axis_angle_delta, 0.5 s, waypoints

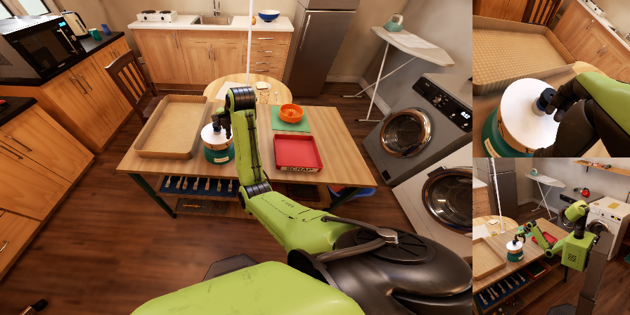R 601 -99 191, 0 0 -100, 98 19 0, 48, tips 15 13 124, 24 78 126, 6 74 124, -10 40 66. Base. Head -15 52. Camera 122 -21 632, 60 -16 -79, -26 -97 0

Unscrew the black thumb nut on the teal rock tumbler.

position: 4.3 0.8 -0.1; rotation: -0.05 0.23 -0.97 0.7; gripper: 5.2; thumb: 0.0 0.1 0.0; index: 0.1 0.3 0.0; middle: -0.1 0.6 0.2; ring: 0.0 0.0 0.0
base: 0.0 0.0 0.1
head: 0.1 -0.1
